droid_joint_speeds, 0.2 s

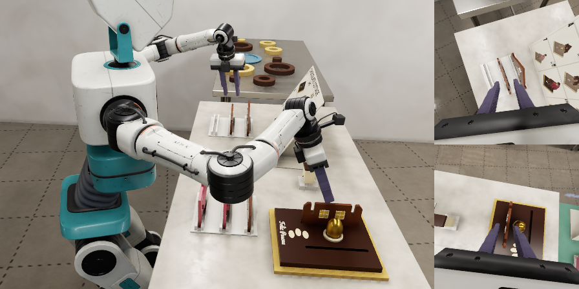R joints 90 61 -82 102 -109 86 60, 552 -359 132, 37 -14 -92, -34 -94 0, 40. L joints 87 52 -69 100 -106 107 101, 519 320 177, 23 18 -96, 83 -54 10, 40. Torso joints 325. Base. Camera -8 -1091 736, 28 84 -47, 95 -30 2

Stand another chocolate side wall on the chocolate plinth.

[0.40, -0.09, 0.13, 0.23, 0.41, 0.34, -0.22, 0.69, 0.25, -0.27, -0.58, -0.41, 0.10, 0.01, 0.50, 0.69, -0.010, 0.000, 0.000, 0.00]
